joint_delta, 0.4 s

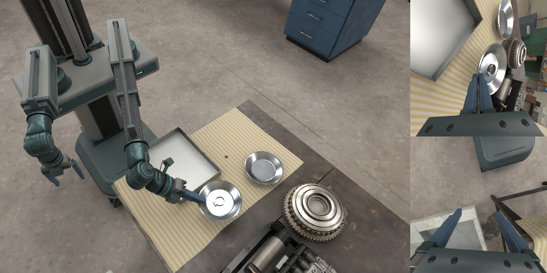R joints 20 2 5 0 -90 0, 433 -309 754, 0 1 -100, 34 94 1, 80. L joints -23 149 188 -45 -78 -11, 837 7 826, 46 55 -70, 44 54 72, 3. Torso joints 503. Camera 1132 -227 1673, -46 39 -79, 63 77 1

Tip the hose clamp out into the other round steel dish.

L573463463558661326497
